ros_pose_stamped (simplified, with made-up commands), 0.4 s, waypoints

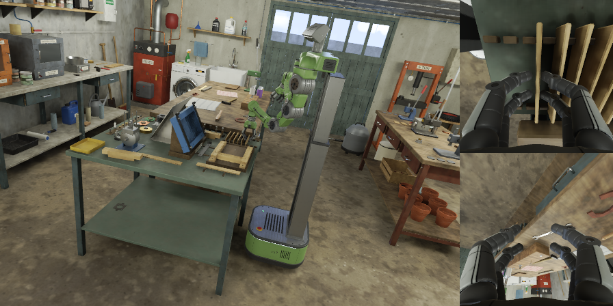R 240 -621 254, 27 -33 -91, 77 64 0, 48, tips 18 -32 147, 18 32 146, -18 32 146, -18 -32 146. L 370 -141 33, 0 0 -100, 100 0 0, 13, tips 18 14 146, 18 -14 147, -18 -14 146, -18 14 146. Base. Camera 148 2055 833, 14 -91 -39, -97 -21 14
right_pose: {position: {x: 0.2400, y: -0.6206, z: 0.2540}, orientation: {x: 0.412, y: 0.885, z: -0.093, w: 0.197}}
right_gripper: {position: 0.0483}
right_thumb: {thumb_x: 0.0184, thumb_y: -0.0324, thumb_z: 0.1466}
right_index: {index_x: 0.0184, index_y: 0.0319, index_z: 0.1463}
right_middle: {middle_x: -0.0184, middle_y: 0.0319, middle_z: 0.1463}
right_ring: {ring_x: -0.0184, ring_y: -0.0319, ring_z: 0.1463}
left_pose: {position: {x: 0.3697, y: -0.1413, z: 0.0332}, orientation: {x: 0.709, y: 0.705, z: 0.000, w: 0.002}}
left_gripper: {position: 0.0127}
left_thumb: {thumb_x: 0.0184, thumb_y: 0.0144, thumb_z: 0.1463}
left_index: {index_x: 0.0184, index_y: -0.0143, index_z: 0.1466}
left_middle: {middle_x: -0.0184, middle_y: -0.0143, middle_z: 0.1463}
left_ring: {ring_x: -0.0184, ring_y: 0.0136, ring_z: 0.1462}
base: {forward: 0.0000, left: 0.0000, turn_left: 0.000}

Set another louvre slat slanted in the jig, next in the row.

right_pose: {position: {x: 0.2399, y: -0.6208, z: 0.2548}, orientation: {x: 0.412, y: 0.885, z: -0.093, w: 0.197}}
right_gripper: {position: 0.0480}
right_thumb: {thumb_x: 0.0184, thumb_y: -0.0323, thumb_z: 0.1471}
right_index: {index_x: 0.0184, index_y: 0.0324, index_z: 0.1459}
right_middle: {middle_x: -0.0184, middle_y: 0.0324, middle_z: 0.1459}
right_ring: {ring_x: -0.0184, ring_y: -0.0323, ring_z: 0.1459}
left_pose: {position: {x: 0.3717, y: -0.1409, z: 0.0332}, orientation: {x: 0.705, y: 0.709, z: -0.002, w: -0.001}}
left_gripper: {position: 0.0032}
left_thumb: {thumb_x: 0.0184, thumb_y: 0.0104, thumb_z: 0.1463}
left_index: {index_x: 0.0184, index_y: -0.0093, index_z: 0.1466}
left_middle: {middle_x: -0.0184, middle_y: -0.0103, middle_z: 0.1463}
left_ring: {ring_x: -0.0184, ring_y: 0.0085, ring_z: 0.1465}
base: {forward: 0.0000, left: -0.0006, turn_left: 0.000}
